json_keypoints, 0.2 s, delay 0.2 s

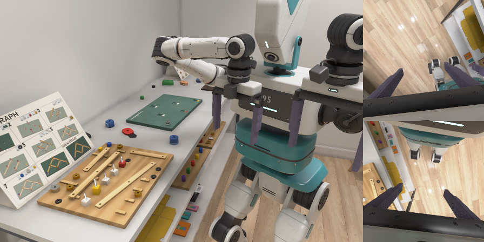R 304 -1 1042, 0 0 -100, 0 100 0, 128. L 349 268 1106, 0 0 -100, 0 -100 0, 128. Base. Camera 943 436 1442, -62 -65 -43, -72 69 -2
{"right": {"points": [303.9, -1.4, 1161.6, 304.0, -75.5, 1041.7, 304.0, 72.5, 1041.6]}, "left": {"points": [348.8, 268.0, 1226.4, 349.0, 193.8, 1106.5, 349.2, 341.8, 1106.3]}, "base": [0.0, 0.0, 0.000]}

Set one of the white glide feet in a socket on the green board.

{"right": {"points": [304.8, -2.8, 1161.6, 304.7, -76.8, 1041.5, 304.7, 71.2, 1041.6]}, "left": {"points": [349.4, 267.4, 1226.4, 349.5, 193.3, 1106.5, 349.6, 341.3, 1106.3]}, "base": [87.6, -6.6, -0.156]}
